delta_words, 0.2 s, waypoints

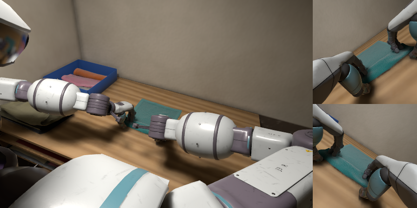R 70 658 652, 2 98 19, 28 -18 94, 32, tips 21 32 153, 30 84 155, 6 84 154. L -96 657 728, 12 98 15, -49 19 -85, 32, tips 21 -32 153, 30 -84 154, 6 -84 155. Base. Camera 683, 5 58 81, 100 -9 0

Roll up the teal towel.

R right 1 away 4 tipaway 0 close 8t500504500i500495500m500496500 L right 2 down 1 away 2 close 10t500495500i500505500m499505500 B500500500
